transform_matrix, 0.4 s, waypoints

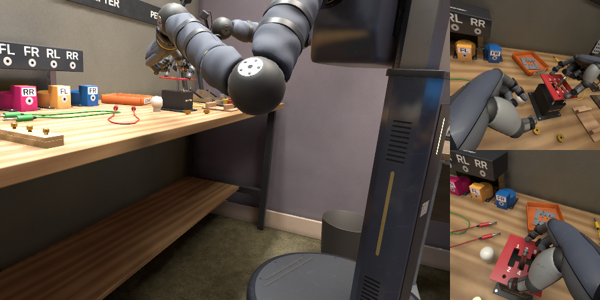R 567 203 873, -18 44 -88, 92 40 1, 49, tips 15 4 125, 15 90 125, 6 45 63, -10 43 56, -22 41 51. L 443 304 892, 33 -75 -58, -91 -41 0, 17, tips 15 -24 124, 15 -69 125, 6 -44 75, -10 -40 66, -21 -39 59. Base. Camera -369 846 882, 71 -67 -22, -67 -74 7
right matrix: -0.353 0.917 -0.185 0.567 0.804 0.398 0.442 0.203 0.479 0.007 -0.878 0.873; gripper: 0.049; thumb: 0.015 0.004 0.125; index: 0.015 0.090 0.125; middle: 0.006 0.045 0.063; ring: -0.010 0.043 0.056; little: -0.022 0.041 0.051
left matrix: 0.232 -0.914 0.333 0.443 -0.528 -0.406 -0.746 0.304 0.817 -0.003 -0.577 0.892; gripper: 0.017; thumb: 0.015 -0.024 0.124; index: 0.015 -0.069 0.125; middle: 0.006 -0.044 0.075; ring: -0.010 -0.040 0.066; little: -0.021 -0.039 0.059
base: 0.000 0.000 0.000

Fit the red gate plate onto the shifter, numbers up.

right matrix: -0.353 0.918 -0.183 0.568 0.804 0.397 0.442 0.202 0.478 0.008 -0.878 0.853; gripper: 0.034; thumb: 0.016 0.022 0.124; index: 0.016 0.072 0.125; little: -0.021 0.041 0.051
left matrix: 0.232 -0.914 0.333 0.443 -0.528 -0.405 -0.746 0.304 0.817 -0.003 -0.577 0.892; index: 0.015 -0.070 0.125
